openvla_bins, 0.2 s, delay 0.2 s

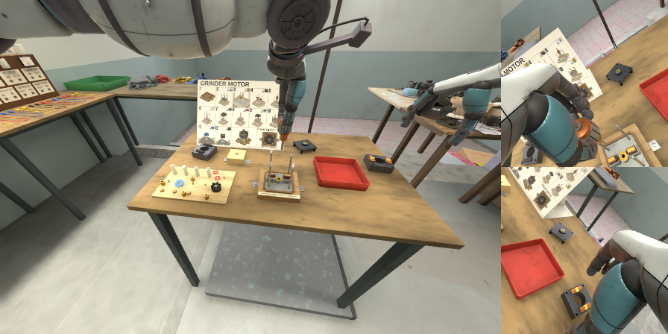R 489 -104 457, -1 79 62, -42 -56 71, 63, tips 21 1 153, 21 114 155, 9 55 93. L 96 -121 449, 0 79 62, -13 61 -78, 30, tips 21 -31 153, 34 -81 155, 9 -83 154. Base. Head 4 38. Camera 419, 0 -79 -61

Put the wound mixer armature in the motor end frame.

128 128 128 128 128 128 134 128 128 128 128 128 128 128 128 128 128 153 147 128 128 128 34 128 128 128 128 128 128 128 128 128 128 128 128 128 128
